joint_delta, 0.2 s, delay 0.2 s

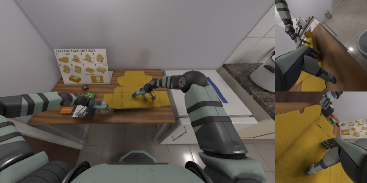R joints 105 -1 10 68 -32 -26 -63, 546 -16 12, -1 3 -100, 12 99 3, 81, tips 13 -11 103, 18 89 104, 4 89 104, -11 90 102. L joints 118 57 26 107 11 -28 -118, 423 225 29, 2 -11 -99, -15 98 -11, 60, tips 13 11 103, 13 -88 104, 5 -37 62, -9 -33 56. Torso joints 756. Base. Head 0 52. Camera 126 0 633, 62 0 -78, 0 -100 0

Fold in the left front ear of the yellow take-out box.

R485494498483510489505500t500500501i500500500m499501501r500500500 L426406558364465432565499t500500500i500499500m500500500r500500500 T499 B500500500 E500499
